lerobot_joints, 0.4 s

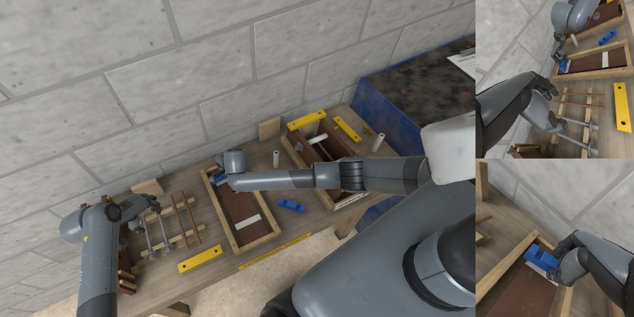R joints 37 9 -56 64 2 -62 70, 627 11 62, -2 1 -100, 100 -10 -2, 17, tips 16 29 124, 25 62 125, 6 63 124, -14 43 56. L joints 11 59 -12 104 83 -67 -40, 538 315 200, 0 0 -100, -53 85 -1, 54, tips 17 -11 124, 27 -82 125, 6 -83 125, -16 -83 121. Torso joints 824. Base. Camera 99 185 931, 52 -23 -82, -53 -84 -10
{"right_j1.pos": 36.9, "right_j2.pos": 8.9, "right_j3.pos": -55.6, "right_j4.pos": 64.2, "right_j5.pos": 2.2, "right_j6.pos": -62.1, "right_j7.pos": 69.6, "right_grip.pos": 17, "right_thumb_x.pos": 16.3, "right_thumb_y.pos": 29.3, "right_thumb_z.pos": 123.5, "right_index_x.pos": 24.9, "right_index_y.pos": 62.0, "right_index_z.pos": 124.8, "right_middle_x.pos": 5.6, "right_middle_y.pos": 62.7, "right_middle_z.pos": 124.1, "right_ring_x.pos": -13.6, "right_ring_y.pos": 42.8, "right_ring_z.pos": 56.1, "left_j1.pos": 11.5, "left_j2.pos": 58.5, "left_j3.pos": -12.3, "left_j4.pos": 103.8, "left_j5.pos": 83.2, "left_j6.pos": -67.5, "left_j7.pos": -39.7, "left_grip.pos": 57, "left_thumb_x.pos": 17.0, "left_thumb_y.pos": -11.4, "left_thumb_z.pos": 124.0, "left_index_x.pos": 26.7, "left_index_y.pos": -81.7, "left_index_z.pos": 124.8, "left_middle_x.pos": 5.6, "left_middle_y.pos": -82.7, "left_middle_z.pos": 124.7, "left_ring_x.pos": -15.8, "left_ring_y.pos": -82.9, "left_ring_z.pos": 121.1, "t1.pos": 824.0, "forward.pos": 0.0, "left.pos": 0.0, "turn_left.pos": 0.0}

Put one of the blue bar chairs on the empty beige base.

{"right_j1.pos": 36.7, "right_j2.pos": 8.6, "right_j3.pos": -56.0, "right_j4.pos": 63.7, "right_j5.pos": 1.2, "right_j6.pos": -62.0, "right_j7.pos": 70.6, "right_grip.pos": 2, "right_thumb_x.pos": 19.4, "right_thumb_y.pos": 49.6, "right_thumb_z.pos": 116.7, "right_index_x.pos": 23.9, "right_index_y.pos": 50.4, "right_index_z.pos": 120.8, "right_middle_x.pos": 5.6, "right_middle_y.pos": 54.4, "right_middle_z.pos": 120.9, "right_ring_x.pos": -13.4, "right_ring_y.pos": 42.9, "right_ring_z.pos": 56.2, "left_j1.pos": 11.5, "left_j2.pos": 58.5, "left_j3.pos": -12.3, "left_j4.pos": 103.7, "left_j5.pos": 83.2, "left_j6.pos": -67.5, "left_j7.pos": -39.7, "left_grip.pos": 57, "left_thumb_x.pos": 17.1, "left_thumb_y.pos": -11.1, "left_thumb_z.pos": 124.0, "left_index_x.pos": 26.7, "left_index_y.pos": -82.0, "left_index_z.pos": 124.8, "left_middle_x.pos": 5.6, "left_middle_y.pos": -82.9, "left_middle_z.pos": 124.6, "left_ring_x.pos": -16.2, "left_ring_y.pos": -82.8, "left_ring_z.pos": 121.1, "t1.pos": 824.0, "forward.pos": 0.0, "left.pos": 0.0, "turn_left.pos": 0.0}
